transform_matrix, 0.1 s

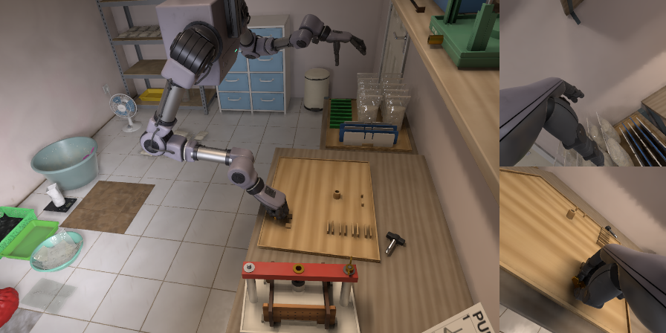R 262 -273 24, 0 0 -100, 100 0 0, 11, tips 15 34 124, 22 60 125, 5 60 125, -11 40 63, -27 38 56. L 499 380 347, 43 0 -90, -90 0 -43, 96, tips 15 12 123, 26 -105 124, 5 -106 125, -16 -106 122, -40 -102 103. Base. Camera 417 -1086 872, -22 77 -61, 97 21 -8
right matrix: -0.002 1.000 -0.003 0.262 1.000 0.002 0.004 -0.273 0.004 -0.003 -1.000 0.024; gripper: 0.011; thumb: 0.015 0.034 0.124; index: 0.022 0.060 0.125; middle: 0.005 0.060 0.125; ring: -0.011 0.040 0.063; little: -0.027 0.038 0.056
left matrix: -0.002 -0.905 0.426 0.499 -1.000 0.003 0.002 0.380 -0.003 -0.426 -0.905 0.347; gripper: 0.096; thumb: 0.015 0.012 0.123; index: 0.026 -0.105 0.124; middle: 0.005 -0.106 0.125; ring: -0.016 -0.106 0.122; little: -0.040 -0.102 0.103
base: 0.000 0.000 0.000

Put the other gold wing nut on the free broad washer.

right matrix: -0.024 1.000 -0.002 0.266 1.000 0.024 0.004 -0.279 0.004 -0.002 -1.000 0.044; gripper: 0.000; thumb: 0.016 0.042 0.122; index: 0.021 0.054 0.124; middle: 0.005 0.054 0.123; ring: -0.011 0.040 0.060; little: -0.027 0.038 0.055
left matrix: -0.002 -0.905 0.426 0.499 -1.000 0.003 0.001 0.380 -0.002 -0.426 -0.905 0.347
